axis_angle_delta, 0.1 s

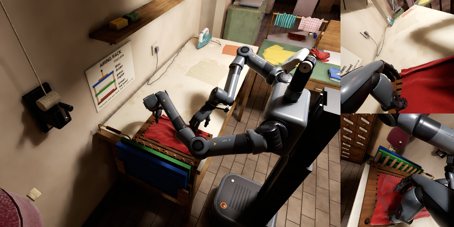R 423 89 951, 0 0 -100, 52 85 0, 56, tips 16 11 124, 27 83 124, 6 83 125, -16 83 121. L 688 136 952, -2 4 -100, -40 92 5, 56, tips 17 -11 123, 27 -83 125, 6 -83 125, -16 -83 121. Base. Camera 169 935 1885, 35 -64 -69, -88 -48 0

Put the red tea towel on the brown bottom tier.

right position: -0.1 -1.1 -0.5; rotation: -0.03 0.06 1.00 7.0; gripper: 5.6; thumb: 0.0 0.0 0.0; index: 0.0 0.0 0.0; middle: 0.0 0.0 0.0; ring: 0.0 0.0 0.0
left position: -0.2 -2.3 -0.6; rotation: -0.19 -0.10 -0.98 4.6; gripper: 5.6; thumb: 0.0 -0.1 0.0; index: 0.0 0.0 0.0; middle: 0.0 -0.1 0.0; ring: 0.0 0.0 0.0
